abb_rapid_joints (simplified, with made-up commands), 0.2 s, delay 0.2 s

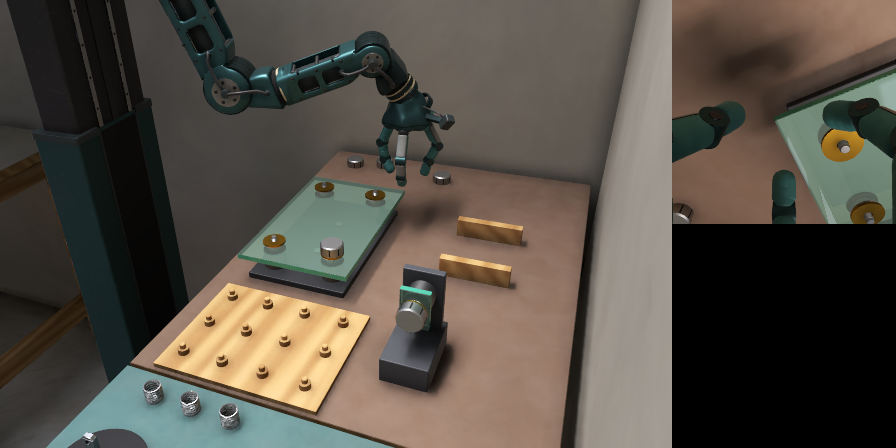R joints -16 13 96 11 -72 160, 497 131 102, 1 -5 -100, -82 -57 2, 61, tips 0 -39 152, 34 19 152, -33 19 152. Torso joints 819. Base. Camera 762 -924 619, -32 80 -51, 94 35 -3
MoveAbsJ [-15.8,13.4,96.1,10.6,-72.1,160.0], v10, fine, tool0;
g_MoveTo 60.8;
Set_thumb [0.0,-38.8,152.3];
Set_index [33.7,19.5,152.3];
Set_middle [-33.3,19.2,152.5];
Set_torso [819.3];
Set_base [0.0,0.0,0.0];

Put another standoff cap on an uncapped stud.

MoveAbsJ [-24.4,22.4,78.6,15.2,-64.3,154.7], v400, fine, tool0;
g_MoveTo 60.6;
Set_index [34.5,19.9,152.5];
Set_middle [-33.4,19.4,153.2];
